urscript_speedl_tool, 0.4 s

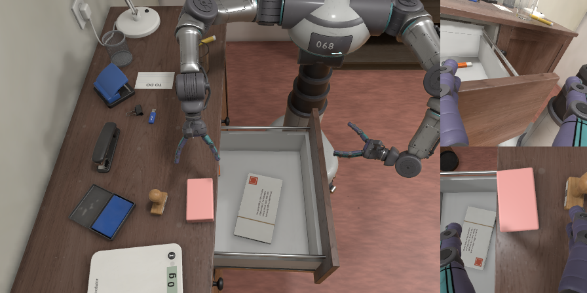R -89 696 406, 2 79 -62, -100 0 -2, 83, tips 0 -50 96, 8 49 97, -8 49 97. L 312 802 517, -85 7 53, 50 -20 84, 83, tips 0 50 96, 8 -49 97, -8 -49 97. Camera 1054, -4 85 53, 100 5 0

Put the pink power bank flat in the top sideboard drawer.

speedl(in_tool([0.000, 0.000, 0.000, 0.00, 0.00, 0.00]), a=5) # right
rq_move(0) # right
set_thumb([0.000, 0.000, 0.000]) # right
set_index([0.000, 0.000, 0.000]) # right
set_middle([0.000, 0.000, 0.000]) # right
speedl(in_tool([-0.078, -0.016, 0.005, 0.00, 0.00, 0.00]), a=5) # left
rq_move(0) # left
set_thumb([0.000, 0.000, 0.000]) # left
set_index([0.000, 0.000, 0.000]) # left
set_middle([0.000, 0.000, 0.000]) # left
